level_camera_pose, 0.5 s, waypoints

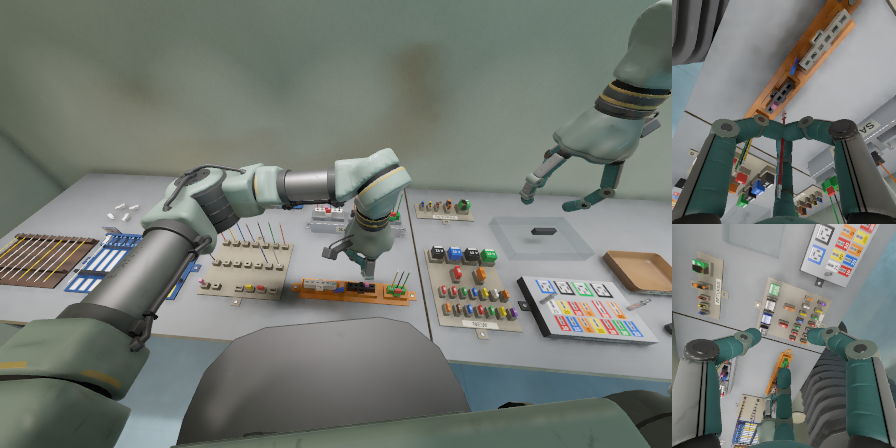R 389 282 327, 0 100 0, -28 0 -96, 58, tips 0 -37 146, 32 19 147, -32 18 147. L 62 451 281, 0 100 0, -89 0 45, 0, tips 0 6 132, 6 -3 132, -7 -3 132. Base. Camera 570, 0 74 67, 100 0 0
R597571332500600500472500404058t500500500i500500500m500500500 L516613320500600500411500545000t500500500i500500500m500500500 B500500500

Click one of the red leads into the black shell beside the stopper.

R597570332m500499499 L522621317500600500411500545021t500482483i474512470m525514470
